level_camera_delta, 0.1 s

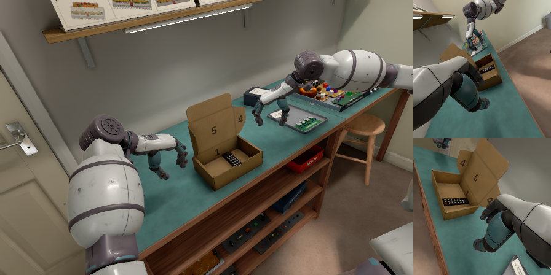R 209 500 807, 0 100 0, -96 0 29, 63, tips 21 16 153, 30 100 154, 6 100 155. L -164 480 547, 13 99 11, -74 17 -65, 42, tips 21 -27 153, 29 -90 155, 6 -89 154. Base. Camera 1431, -6 56 83, 99 11 0

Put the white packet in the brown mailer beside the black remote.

R537500537500518499501t500500500i500500500m500500500 L500500500500500500501t500500500m500501500
